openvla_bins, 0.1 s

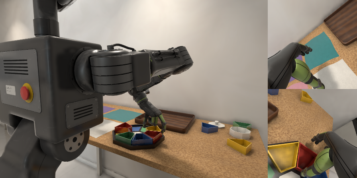R 100 197 809, -1 99 14, 84 8 -54, 90, tips 15 -5 124, 24 99 126, 6 99 125, -10 40 66, -21 39 59. L -159 25 1041, -1 99 14, -50 12 -86, 96, tips 15 12 123, 21 -106 124, 4 -106 125, -13 -107 122, -28 -104 102. Base. Camera 386, 1 -99 -14

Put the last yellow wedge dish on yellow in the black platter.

143 127 125 128 120 127 237 128 128 128 128 128 128 128 128 128 128 128 128 128 128 128 128 128 128 128 128 128 255 128 128 128 128 128 128 128 128 128 128 128 128 128 128 128 128 128 128
